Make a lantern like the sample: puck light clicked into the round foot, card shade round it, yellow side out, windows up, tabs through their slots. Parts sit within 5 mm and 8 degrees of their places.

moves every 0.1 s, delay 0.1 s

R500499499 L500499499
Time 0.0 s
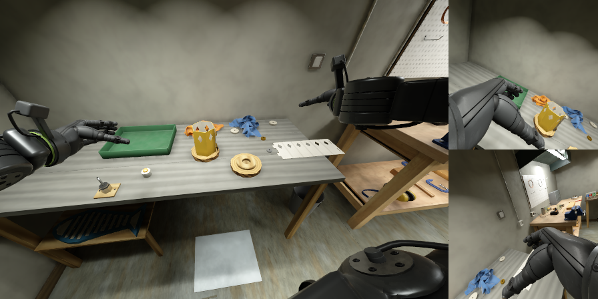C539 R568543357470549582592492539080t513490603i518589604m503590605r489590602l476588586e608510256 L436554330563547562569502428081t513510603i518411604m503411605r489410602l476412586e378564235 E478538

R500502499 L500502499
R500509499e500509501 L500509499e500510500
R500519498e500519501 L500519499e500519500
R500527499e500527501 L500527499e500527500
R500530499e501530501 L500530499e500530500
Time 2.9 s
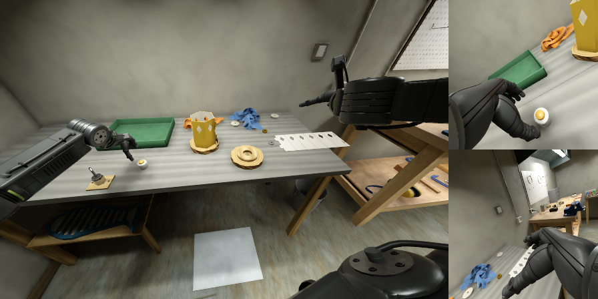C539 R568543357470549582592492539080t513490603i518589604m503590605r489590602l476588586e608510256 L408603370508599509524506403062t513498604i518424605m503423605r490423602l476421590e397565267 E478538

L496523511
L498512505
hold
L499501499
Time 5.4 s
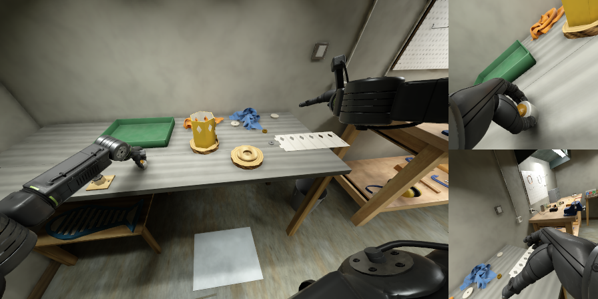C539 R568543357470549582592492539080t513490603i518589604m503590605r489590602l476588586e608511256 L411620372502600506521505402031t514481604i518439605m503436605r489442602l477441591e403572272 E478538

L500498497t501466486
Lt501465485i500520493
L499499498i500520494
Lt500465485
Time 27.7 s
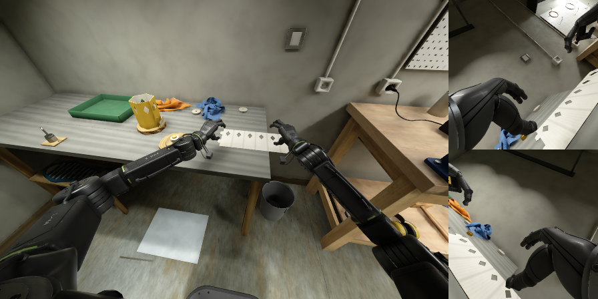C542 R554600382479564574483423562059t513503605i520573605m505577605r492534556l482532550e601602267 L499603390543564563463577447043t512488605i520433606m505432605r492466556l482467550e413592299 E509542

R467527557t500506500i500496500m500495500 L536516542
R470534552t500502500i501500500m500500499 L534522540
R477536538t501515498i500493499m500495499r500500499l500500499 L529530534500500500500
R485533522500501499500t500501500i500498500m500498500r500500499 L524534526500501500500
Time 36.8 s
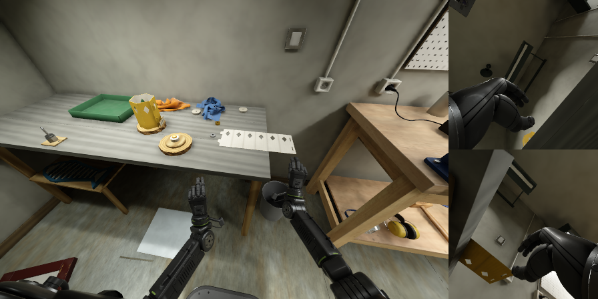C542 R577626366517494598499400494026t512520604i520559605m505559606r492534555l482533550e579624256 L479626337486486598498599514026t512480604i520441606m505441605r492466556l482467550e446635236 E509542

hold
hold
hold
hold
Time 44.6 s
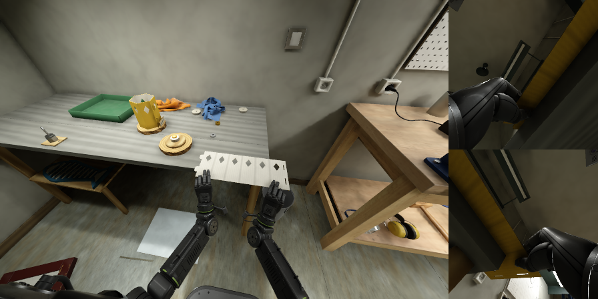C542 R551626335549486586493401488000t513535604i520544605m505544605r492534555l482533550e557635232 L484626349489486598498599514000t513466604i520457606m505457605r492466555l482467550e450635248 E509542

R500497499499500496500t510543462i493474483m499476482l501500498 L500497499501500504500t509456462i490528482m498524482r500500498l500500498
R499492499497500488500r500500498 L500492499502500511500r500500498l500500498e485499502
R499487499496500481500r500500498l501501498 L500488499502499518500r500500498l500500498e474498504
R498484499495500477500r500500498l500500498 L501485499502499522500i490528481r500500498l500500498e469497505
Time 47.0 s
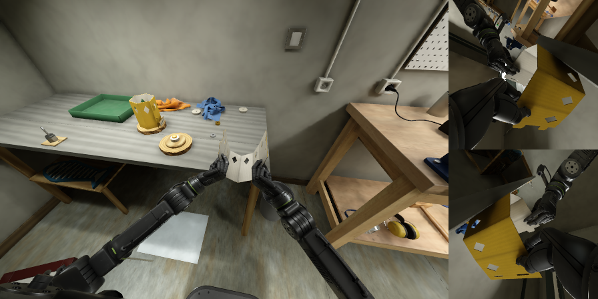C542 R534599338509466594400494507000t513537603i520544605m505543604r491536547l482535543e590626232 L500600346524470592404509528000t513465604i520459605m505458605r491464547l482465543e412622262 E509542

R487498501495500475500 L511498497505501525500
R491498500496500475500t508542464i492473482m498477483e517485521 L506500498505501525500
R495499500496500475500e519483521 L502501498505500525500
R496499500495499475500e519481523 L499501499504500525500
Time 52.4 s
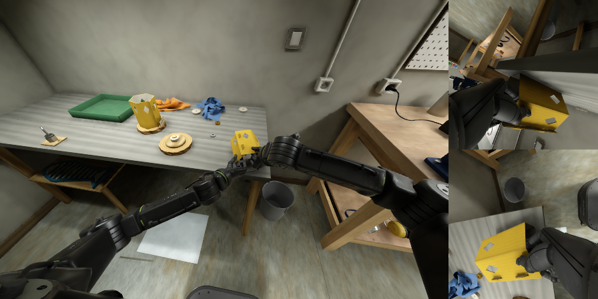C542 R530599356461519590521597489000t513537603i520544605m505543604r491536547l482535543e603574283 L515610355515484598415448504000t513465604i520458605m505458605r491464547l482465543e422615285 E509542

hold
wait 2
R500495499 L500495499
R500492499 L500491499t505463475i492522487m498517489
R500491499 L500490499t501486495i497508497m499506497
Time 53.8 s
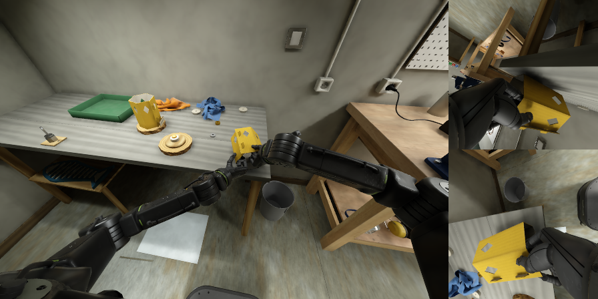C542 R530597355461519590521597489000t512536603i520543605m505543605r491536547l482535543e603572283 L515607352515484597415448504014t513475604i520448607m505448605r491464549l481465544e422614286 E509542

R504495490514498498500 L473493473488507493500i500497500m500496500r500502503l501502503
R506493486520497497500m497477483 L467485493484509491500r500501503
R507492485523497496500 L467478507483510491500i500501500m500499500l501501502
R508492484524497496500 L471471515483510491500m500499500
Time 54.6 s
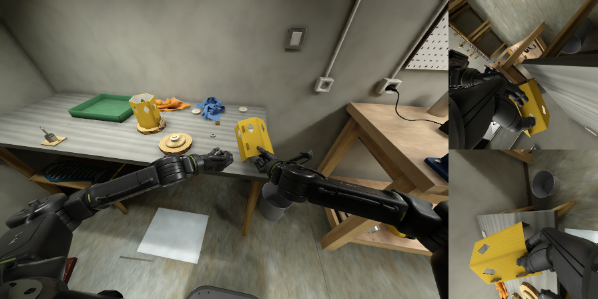C542 R534592348456484588527591531000t511536603i520543605m506544605r491536547l482535543e611578274 L499596350533510594411469535030t513482605i520439605m505440605r492467555l482468549e399593287 E509542

R509493489526496495500 L488452523483509490500t500502500i500498500m500498500
R510494491526496496500 L492451523482509490500t500505500i500495500m500495500
R510494492526496496500 L496450522482509490500t500502500i500499500m500498500
R511494494525496496500e505512482 L501451520482510490500t500504500i500496500m500496500
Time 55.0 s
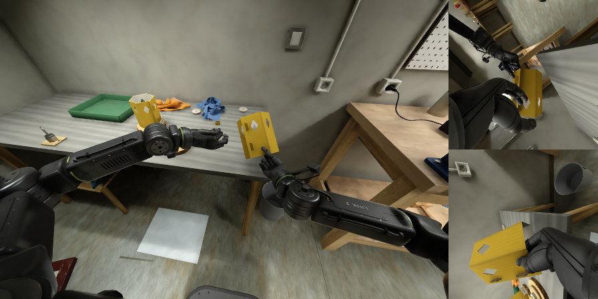C542 R536589345451462578530577556000t511536603i520543605m506544605r491536547l482535543e614583267 L496581358543524587413486547037t513485605i520435605m505435605r492467556l482467550e395575292 E509542

R511494495525496496500e505511483 L505452518483510490500t500503500
R511494496525496495500e503510486 L509455516483510489500
R511493497526496495500e501511488 L512459514483510489500t500498500i500501500m500500501
R511492498526497495500e500510491 L517464512483510490500t500490499i500504500m500504500r500500499
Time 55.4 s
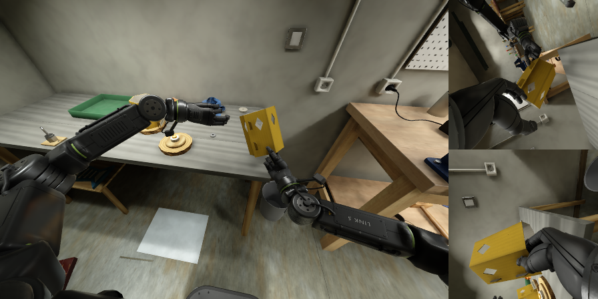C542 R540587343446445563530558576000t511536603i520543605m506544605r491536547l482535543e616587261 L498567364555534576418506557043t513488605i520433605m505433605r492467556l482467550e400571298 E509542

R511491499526496495500 L520469510484510490500t500497500i500502500m500502500r500499500
R510491500525496496500 L525475507484510490500t500498499i500501500m500502499
R510491501524496496500 L528482504483510490500t501485497i499508499m500509498r500500499l501500499
R507493501519497496500 L534490500482510490500t500499500i500502500m500502500r500501500l501500500
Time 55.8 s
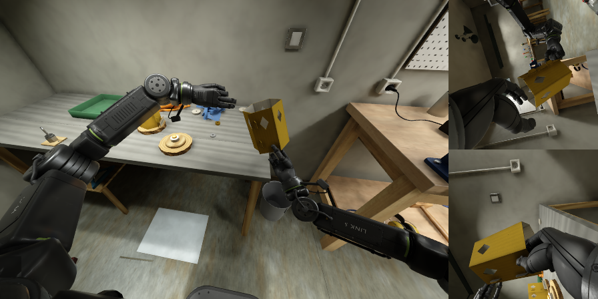C542 R543584343440432543529532590000t511536603i520542605m506544605r491536547l482535543e616590258 L505558367568541561427526563035t513483604i520435605m505436605r492466555l482467550e410571306 E509542

R505495500514498497500 L538498497483509490500t500499501i500504501m500504501
L531501495487507493500t500499500i500502500m500501500r500500501
L519502496492504495500t502478493i499512497m499511496r500499498l500500499
R500498499 L508500497t500498499i500503499m500502499r500499500l500501500
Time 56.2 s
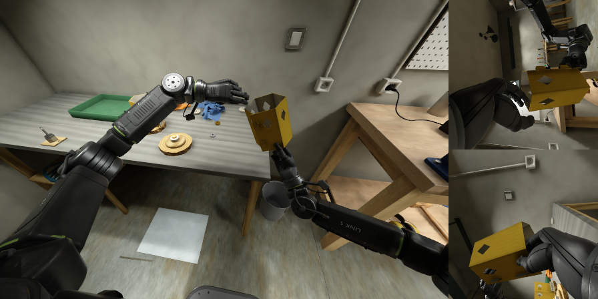C542 R545583343437429532528517594000t511536603i520542605m506544605r491536547l482535543e615591259 L516557366577543547437544564023t513476604i519441605m505441605r492467556l482467550e421573311 E509542

Rt508541467m497476482 Lt499507502i501499501m500499502
Lr500500501l500500501
Lm500499501
Lt500502500
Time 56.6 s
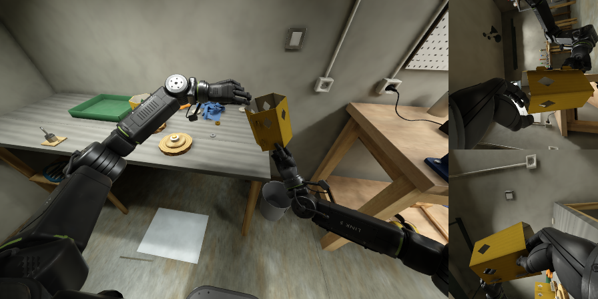C542 R545582343437429531528517595000t512536603i520543605m505544605r491536547l482535543e615591259 L517557366578543545438546563023t512478605i520442606m505442606r492466555l482467550e423574312 E509542

hold
L502501499502501500500
L506504499504502500500
L511507500506503500500
L514508500507504500500
L515508501508504500500
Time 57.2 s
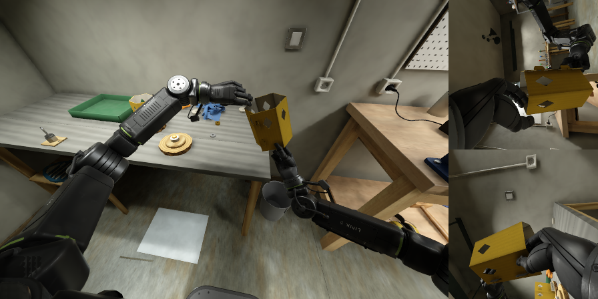C542 R545582343437429531528517595000t512536603i520543605m505544605r491536547l482535543e615591259 L519558366579541545439544566024t512479604i520442606m505443605r492466555l482467550e425575312 E509542

L515508501508504500500
L512507500507503500500t500495500i500506500m500505500
L508505500
Li500507500m500505500
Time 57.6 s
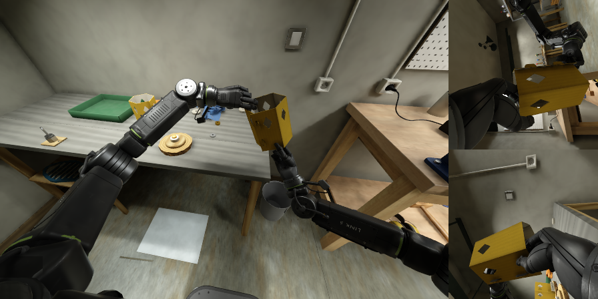C542 R545582343437429531528517595000t512536603i520543605m505544605r491536547l482535543e615591259 L524561367581538545442538572022t512478604i520443606m505444605r492466555l482467550e429576313 E509542

Rm497476481 Lt500496500i500507500m500505500
Lt500496500i500506500m500505500
Lt500496500i500507499m500505500
Lt500496500i500506499m500505500
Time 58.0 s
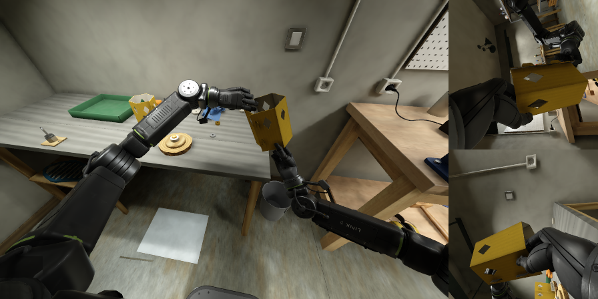C542 R545582343437429531528517595000t512536603i520543605m505544605r491536547l482535543e615591259 L525561367581537545443537573008t512472604i520452606m505451605r492466555l482467550e431577314 E509542

Lt500496500m500505500
Lt500496500m500505500
Lt500499500i499501500m500501500
Lt503480491i496510495m499509494r500500499l500500499
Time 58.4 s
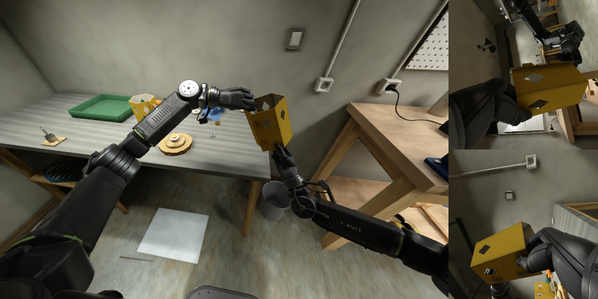C542 R545582343437429531528517595000t512536603i520543605m505544605r491536547l482535543e615591259 L525561367581537545443537573000t512469605i521457606m505457606r492466555l482467550e431577314 E509542

Lt506463476i494520489m498517487r500500497l500500498
Rt505534478i494478486m498481486 Lt509455461i492526482m498523481l501500498
Rt501513495i498492496m499493496 Lt509457463l501500498
R500498499t500499500i500501500m500501500 L500498498i492527483m498523482r500500498l501500498
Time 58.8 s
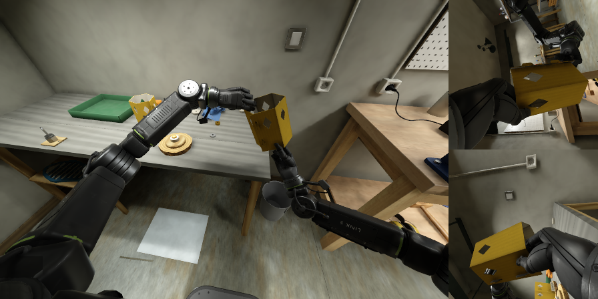C542 R545582343437429531528517595000t512536603i520543605m505544605r491536547l482535543e615591259 L525561367581537545443537573000t513465603i520458605m505458604r492466553l482467548e431577314 E509542

Ri500501500 Lt508458464r500500498
Rt500499499i500502500m500502500 Lr500500498l500500498
Rt500499500i500502500m500502500
R500501499t500498500i500503500m500503500 Lr500500498l500500498
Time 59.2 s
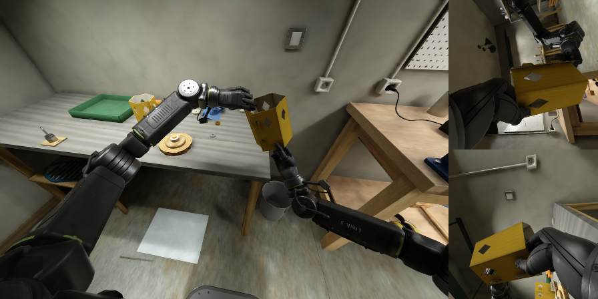C542 R545582343437429531528517595000t512533603i520545605m505546605r491536547l482535543e615591259 L525561367581537545443537573000t513465603i520458605m505458604r492466551l482467546e431577314 E509542

R506511496t500491501i500509500m500508500r500500501l500499501
R513522494t500496501i500504500m500503500r500498505l500498504 L497499500500499500500e497496500
R519531492t501492500i500507500m500506500r500499504l500499504 L483497502499493502500r500499498l500499499
R520532492t501490500i500510500m500510500 L467495505498486505500
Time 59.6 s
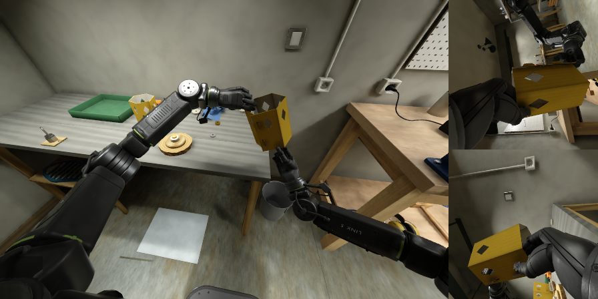C542 R547586342437429531528517595012t512527604i520552605m505552605r491534550l481533545e616591258 L524561367581537546442537573000t513465603i520458605m505458604r492466549l482467545e430576314 E509542

R514523493t501488500i500512500m500511500r501498503l501500501 L452494508497480507500
Ri500508500r501498503l501500501 L444493509496477507500
L441494511496476507500i491527482r499499499l500499499e450479478
Rl500500501 L439495511496477508500e453477476
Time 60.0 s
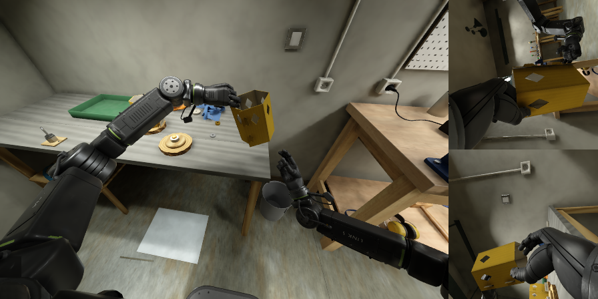C542 R552594340437429531528517595034t513516604i520563605m505563605r492533553l482533547e616593255 L509560370567544560425535557000t513465603i520458605m505458604r492465548l482466544e418573310 E509542

R500500499r499501502l500499503 L437497512496477508500e457476475
L436498512496477508500e462479474
Rr500501501 L435500513496476508500e466480474
L435502513496476508500e469482473
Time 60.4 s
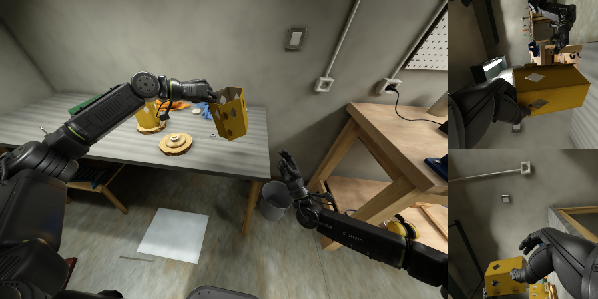C542 R552594340437429531528517595036t513515604i520564605m505563605r491533555l482533550e616593255 L488559375545552573411529534000t513465603i520458605m505458604r491465547l482465543e403565302 E509542

L436503513496476508500
L438504513496476508500
L439506513496476508500
L441509513496476508500
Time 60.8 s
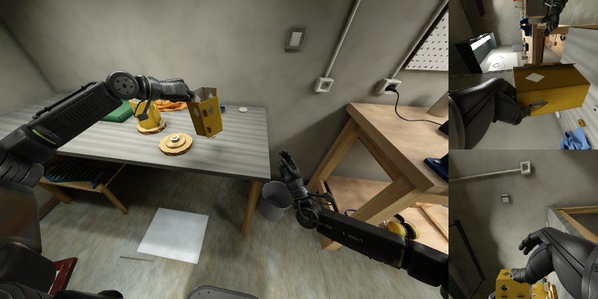C542 R552594340437429531528517595036t513515604i520564605m505563605r492534555l482532550e616593255 L467561380519559579403522508000t513465603i520458605m505458604r491465547l482465543e393560293 E509542

L444510512496476508500
L448512512496476508500
L452513511496476508500t507458465m498523483r500499500
L455516510496477508500
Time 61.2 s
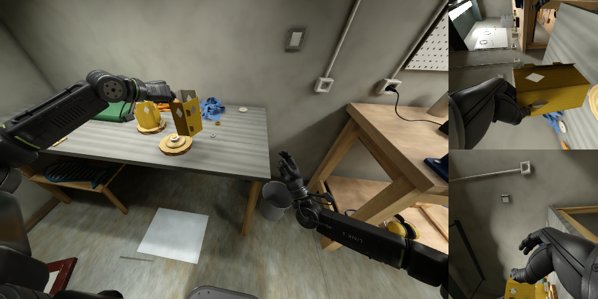C542 R552594340437429531528517595036t513515604i520564605m505563605r492534555l482532550e616593255 L448565384493563578403513481000t513465603i520458605m505458604r491465547l482465543e389558288 E509542

L456522510497483506500
L457527509
L469523506
L482513503500498501500
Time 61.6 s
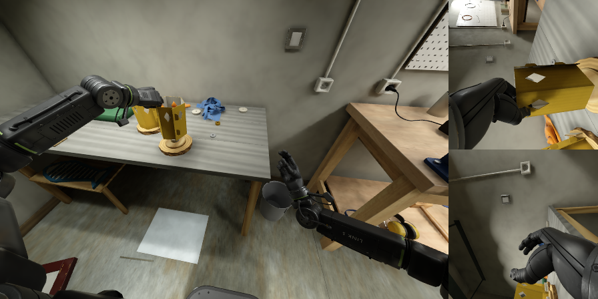C542 R552594340437429531528517595036t513515604i520564605m505563605r492534555l482532550e616593255 L433572388476564573407507463000t512465603i520458605m505457605r491464547l482465543e387558286 E509542

hold
hold
hold
hold
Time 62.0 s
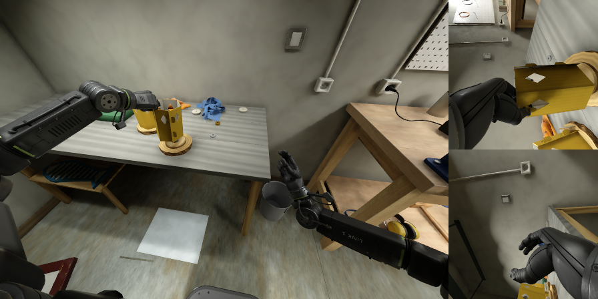C542 R552594340437429531528517595036t513515604i520564605m505563605r492534555l482532550e616593255 L430575389475564572408506462000t512465603i520458605m505457605r491464547l482465543e386559284 E509542

hold
hold
R501499499 L502499499
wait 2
R501499499
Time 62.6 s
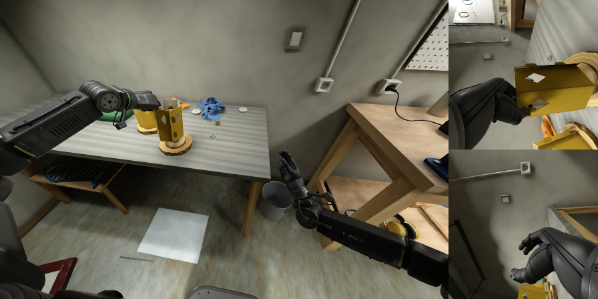C542 R552594340437429531528517595036t513515604i520564605m505563605r492534555l482532550e616593255 L431575389475564572408506462000t512465603i520458605m505457605r491464547l482465543e387559284 E509542

hold
Lt508459466i491527481
hold
L500501498501500498500
L500505497502500495500
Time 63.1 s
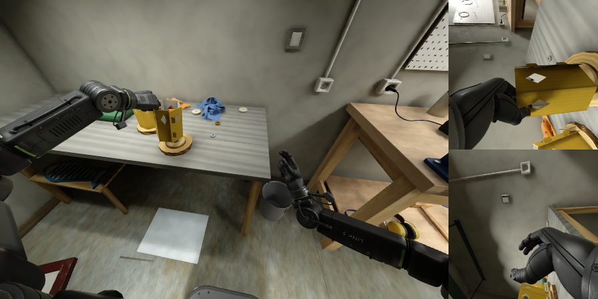C542 R552594340437429531528517595036t513515604i520564605m505563605r492534555l482532550e617593255 L431575389475564572408506462000t512465603i520459605m505457605r491464547l482465543e387559285 E509542

L499509496503500492500
L498511496503500490500
L498513496503500492500
L499517497
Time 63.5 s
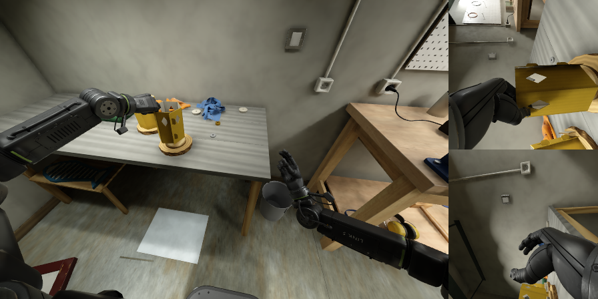C542 R552594340437429531528517595036t513515604i520564605m505563605r492534555l482532550e617593255 L430578388480564574409515463000t512465603i520459605m505457605r491464547l482465543e385561282 E509542

L500517498501500498500
L501512498500500499500
hold
hold
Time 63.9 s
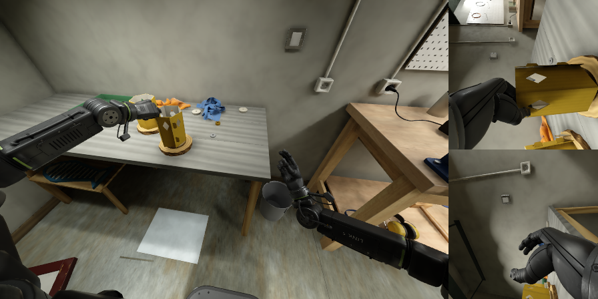C542 R552594340437429531528517595036t513515604i520564605m505563605r492534555l482532550e617593255 L430583388482564575409518463000t512465603i520459605m505457605r491464547l482465543e384562281 E509542

hold
hold
L500498500502500497500
L500497500504500495500
L500499500504500495500
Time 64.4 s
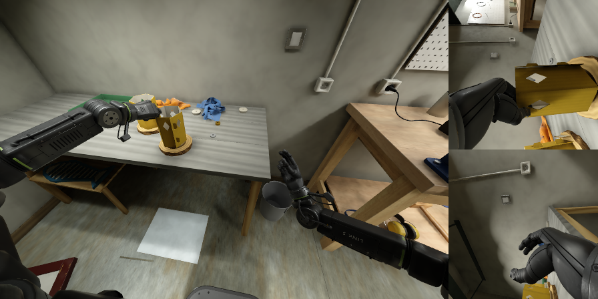C542 R552594340437429531528517595036t513515604i520564605m505563605r492534555l482532550e617593255 L430583388483564575409520463000t512465603i520459605m505457605r491464547l482465543e384562280 E509542

L500501499
L500504499
L500505499
L501506499e500498501
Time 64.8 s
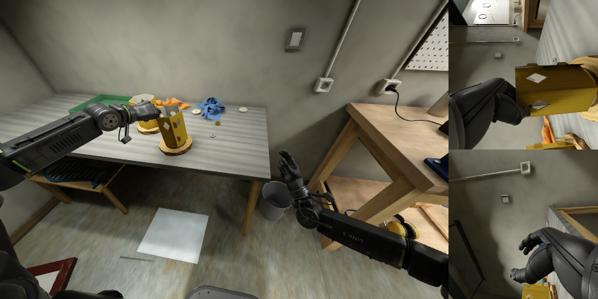C542 R552594340437429531528517595036t513515604i520564605m505563605r492534555l482532550e617593255 L430583388485562577410524463000t512465603i520459605m505457605r491464547l482465543e384563280 E509542

L501506499
Lt508459467i491526482m498524481
hold
hold
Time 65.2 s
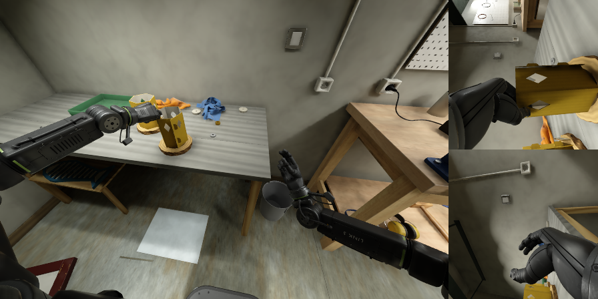C542 R552593340437429531528517595036t513515604i520564605m505563605r492534555l482532550e617593255 L430585388485562577410524463000t512465603i520459605m505457605r491464547l482465543e384562280 E509542

hold
L500501499
L500502499
L500504499
L501504499
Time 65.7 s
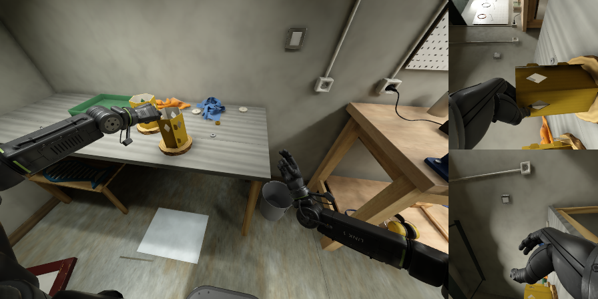C542 R552593340437429531528517595036t513515604i520564605m505563605r492534555l482532550e617593255 L430586388485562577410524463000t512465603i520459605m505457605r491464547l482465543e384562280 E509542

L501504499
hold
hold
L500500498
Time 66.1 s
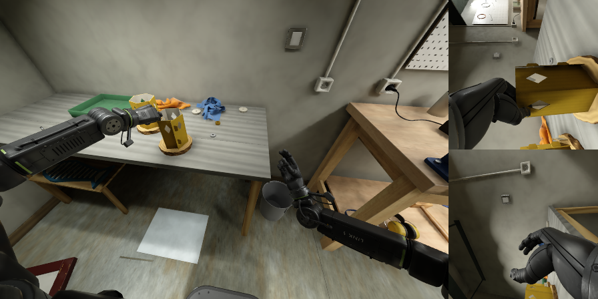C542 R552593340437429531528517595036t513515604i520564605m505563605r492534555l482532550e617593255 L430587388485562577410524463000t512465603i520459605m505457605r491464547l482465543e384562280 E509542

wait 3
Lt505466478i493521487m498519486
L501499499t501487495i498507497m500507496
Lt500501500i500499500m500499500
Lt500501500i500499500
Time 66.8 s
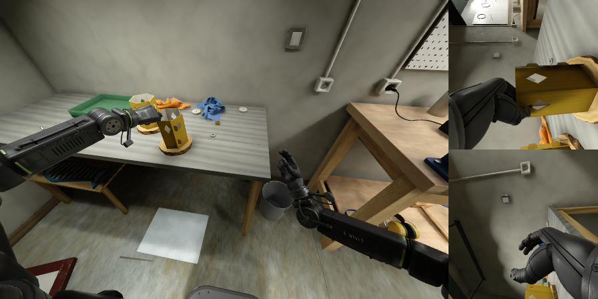C542 R552593340437429531528517595036t513515604i520564605m505563605r492534555l482532550e617593255 L430587388485562577410524463000t512466604i520458605m506457605r491464547l482465543e384562280 E509542

Lt500501500i500498500m499499500
L500498499t500501499i500498499m500498499
L501491495t500505500i500493500m500494500r500501501l500500501
L502481490t501504500i500495500m500496500l500501502
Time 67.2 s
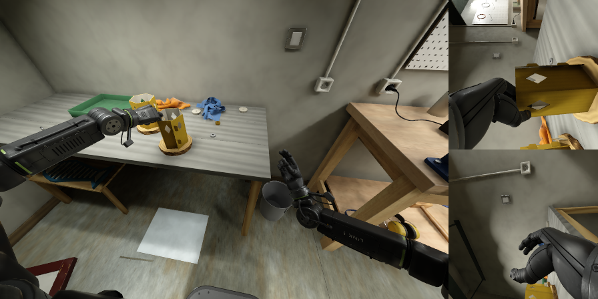C542 R552593340437429531528517595036t513515604i520564605m505563605r492534555l482532550e617593255 L430587388485562577410524463001t512468603i520455605m505454605r491464547l482465543e384562280 E509542

L503469484t501508501i500491500m500492500r500502505l501502503
L504459480t501504501i500496500m500496500l500501502
L505452476t500508501i500492500m500492500l500500502
L505447474t500503500i500497500m500497500r500500502l500500501
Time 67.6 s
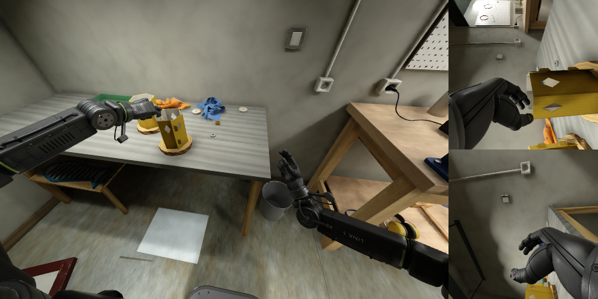C542 R552593340437429531528517595036t513515604i520564605m505563605r492534555l482532550e617593255 L431577383485562577410524463016t513475604i520447605m505446605r491466552l482467546e382561277 E509542

L505447474t500508500i500492500m500493500r500500502l501500501
L505451476t500511500i500489500m500490500l501500501
L504465482t500516500i500484500m500485500r500500502l500500501
Lt500518500i500483500m500483500l500500501
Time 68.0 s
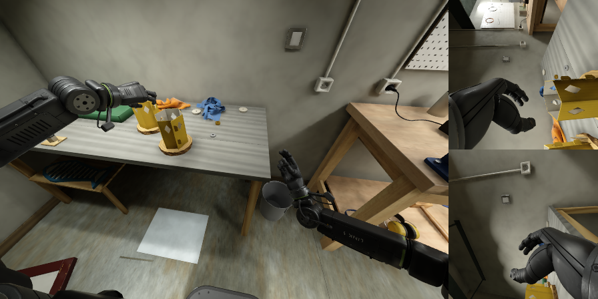C542 R552593340437429531528517595036t513515604i520564605m505563605r492534555l482532550e617593255 L433561375485562577410524463036t512485605i520436605m505436605r491466554l482467547e380557273 E509542

Lt500518500i500482500m500482500r500500502l500500501
Lt500516499i499485500m500484500r500500501l500500501
Ll500500501
Li500496499m500495500
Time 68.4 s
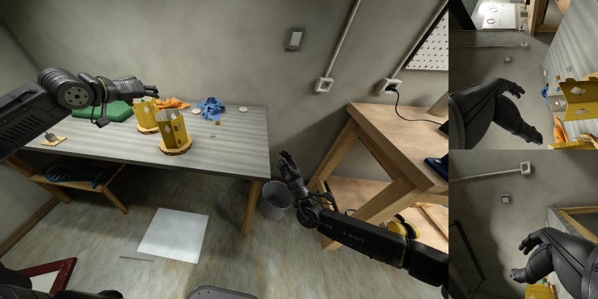C542 R552593340437429531528517595036t513515604i520564605m505563605r492534555l482532550e617593255 L433558374485562577410524463080t512507604i520414605m505415606r491466555l482467549e380556273 E509542

Ll501500501
Li500499500
hold
hold
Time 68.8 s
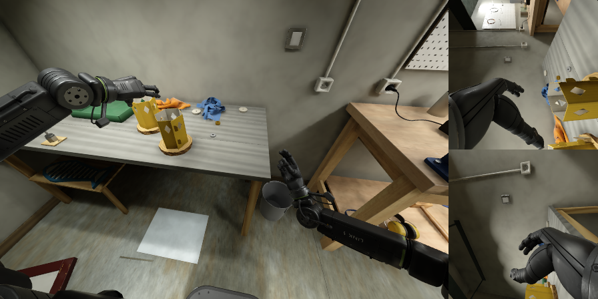C542 R552593340437429531528517595036t513515604i520564605m505563605r492534555l482532550e617593255 L433558374485562577410524463081t512509604i520412605m505412606r491466555l482467550e380556273 E509542

hold
hold
hold
hold
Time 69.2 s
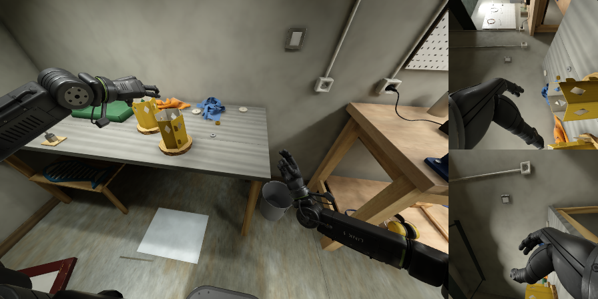C542 R552593340437429531528517595036t513515604i520564605m505563605r492534555l482532550e617593255 L433558374485562577410524463081t512509604i520412605m505412606r491466555l482467550e380556273 E509542

hold
hold
hold
hold
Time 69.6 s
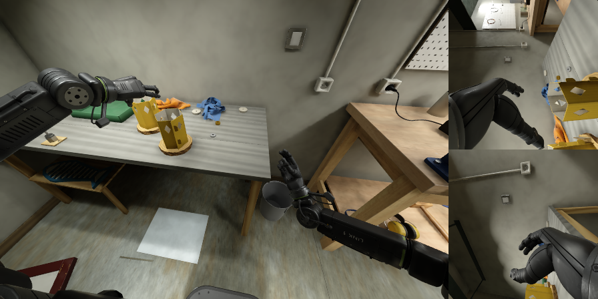C542 R552593340437429531528517595036t513515604i520564605m505563605r492534555l482532550e617593255 L433558374485562577410524463081t512509604i520412605m505412606r491466555l482467550e380556273 E509542

done
